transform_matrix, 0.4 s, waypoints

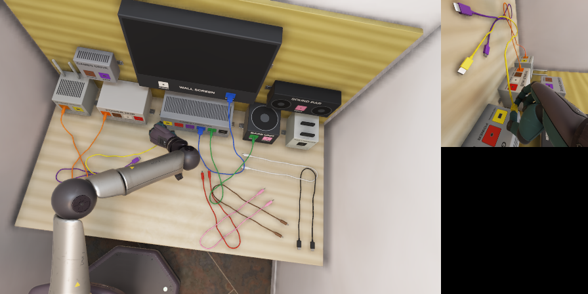R 709 -113 108, 73 0 -68, 0 100 0, 3, tips 18 34 106, 18 59 108, 7 45 62, -11 43 56, -22 42 50. Base. Camera 310 -265 1158, 33 -6 -94, 12 -99 11
matrix: -0.679 -0.001 0.734 0.709 0.000 1.000 0.001 -0.113 -0.734 0.001 -0.679 0.108; gripper: 0.003; thumb: 0.018 0.034 0.106; index: 0.018 0.059 0.108; middle: 0.007 0.045 0.062; ring: -0.011 0.043 0.056; little: -0.022 0.042 0.050
base: 0.000 0.000 0.000

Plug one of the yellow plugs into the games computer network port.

matrix: -0.657 -0.053 0.752 0.719 -0.038 0.999 0.038 -0.113 -0.753 -0.004 -0.658 0.064; gripper: 0.000; thumb: 0.019 0.043 0.102; index: 0.020 0.050 0.103; ring: -0.010 0.042 0.056
